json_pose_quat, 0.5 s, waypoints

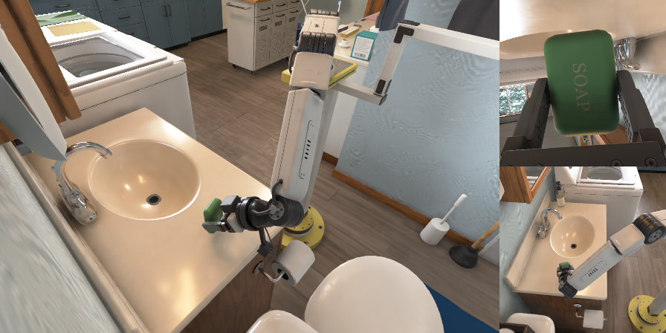R 686 129 71, 24 -80 -54, 96 29 0, 54. Camera 912 435 565, -55 -49 -67, -68 74 2
{"arm": {"position": [0.686, 0.129, 0.071], "rotation": [0.383, 0.522, 0.707, -0.284], "gripper": 0.054}}

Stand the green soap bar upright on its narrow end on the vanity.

{"arm": {"position": [0.686, 0.129, 0.045], "rotation": [0.382, 0.524, 0.706, -0.283], "gripper": 0.049}}
